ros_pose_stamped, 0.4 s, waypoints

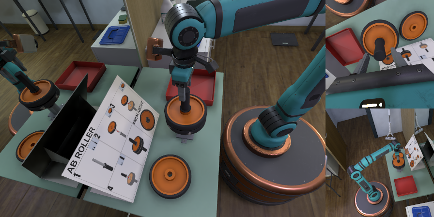R 486 253 292, 0 0 -100, 0 100 0, 62. Camera 368 645 734, 30 -53 -79, -93 -35 -12
pose: {position: {x: 0.4860, y: 0.2532, z: 0.2922}, orientation: {x: 0.000, y: -1.000, z: 0.001, w: 0.001}}
gripper: {position: 0.0617}

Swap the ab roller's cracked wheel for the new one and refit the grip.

pose: {position: {x: 0.4841, y: 0.2527, z: 0.2501}, orientation: {x: 0.000, y: -1.000, z: 0.000, w: 0.000}}
